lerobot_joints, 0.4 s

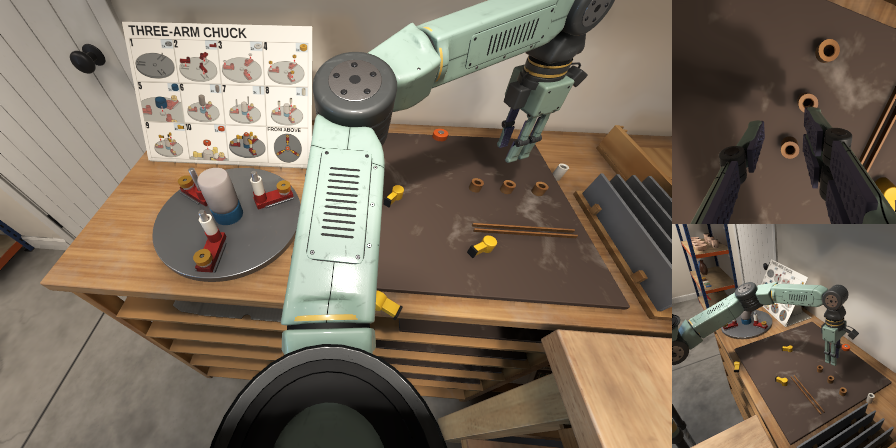R joints 2 109 88 67 72 93 8, 715 -398 975, 1 -12 -99, -98 -19 1, 36. Torso joints 613. Camera 232 -4 1337, 63 -4 -78, -6 -100 0
{"j1.pos": 1.8, "j2.pos": 109.1, "j3.pos": 87.7, "j4.pos": 67.4, "j5.pos": 71.7, "j6.pos": 92.6, "j7.pos": 7.6, "grip.pos": 30, "t1.pos": 613.3}

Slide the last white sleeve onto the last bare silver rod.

{"j1.pos": 13.9, "j2.pos": 107.1, "j3.pos": 90.5, "j4.pos": 55.3, "j5.pos": 76.1, "j6.pos": 84.3, "j7.pos": -3.1, "grip.pos": 30, "t1.pos": 613.3}
